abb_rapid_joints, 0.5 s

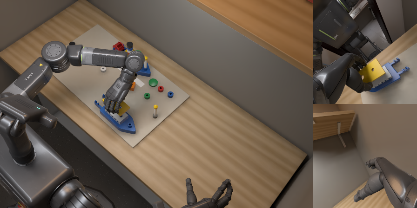R joints 17 51 67 134 66 -91 70, 328 -473 404, 86 38 -33, 49 -80 34, 96, tips 15 -12 123, 21 106 124, 4 106 125, -13 107 122, -28 104 102. L joints 100 12 -93 67 128 -111 -123, 442 48 147, -2 -3 -100, 100 -5 -1, 54, tips 14 -11 124, 21 -80 125, 4 -80 125, -13 -77 121, -28 -76 109. Torso joints 248. Base. Camera -60 -574 1405, 41 33 -85, 67 -74 3
T_ROB_R: MoveAbsJ [16.5,51.4,67.4,134.4,65.9,-90.8,70.0], vmax, fine, tool0;
T_ROB_R: g_MoveTo 96.0;
T_ROB_R: Set_thumb [14.9,-12.0,123.1];
T_ROB_R: Set_index [21.1,105.6,124.2];
T_ROB_R: Set_middle [3.9,106.3,125.3];
T_ROB_R: Set_ring [-12.5,106.7,121.6];
T_ROB_R: Set_little [-28.1,104.4,102.2];
T_ROB_L: MoveAbsJ [100.4,12.0,-93.3,66.7,128.4,-111.2,-122.6], vmax, fine, tool0;
T_ROB_L: g_MoveTo 54.4;
T_ROB_L: Set_thumb [14.2,-10.6,124.1];
T_ROB_L: Set_index [20.6,-80.1,125.3];
T_ROB_L: Set_middle [3.6,-79.9,125.0];
T_ROB_L: Set_ring [-12.9,-77.2,121.4];
T_ROB_L: Set_little [-27.9,-75.8,109.3];
Set_torso [248.4];
Set_base [0.0,0.0,0.0];

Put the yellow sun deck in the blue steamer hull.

T_ROB_L: MoveAbsJ [99.6,12.3,-93.3,67.0,127.7,-110.6,-123.0], vmax, fine, tool0;
T_ROB_L: g_MoveTo 39.9;
T_ROB_L: Set_thumb [14.5,-17.5,124.1];
T_ROB_L: Set_index [20.6,-77.3,125.3];
T_ROB_L: Set_middle [3.6,-77.6,124.5];
T_ROB_L: Set_ring [-13.0,-77.1,121.4];
T_ROB_L: Set_little [-28.0,-75.6,109.4];
Set_base [0.1,0.1,0.0];
